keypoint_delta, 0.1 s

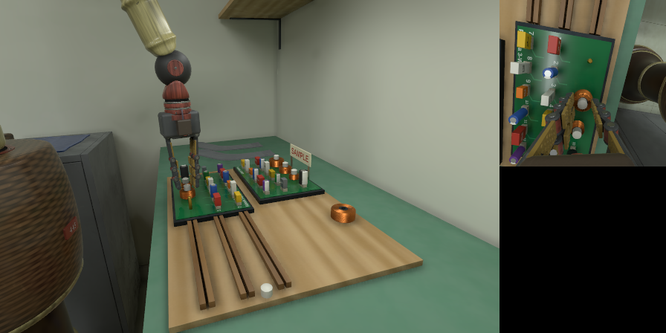R -178 250 670, 0 100 0, -88 0 -48, 30. Camera 325, -1 31 95, 100 4 0

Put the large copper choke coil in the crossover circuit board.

R511481497499501499499501499
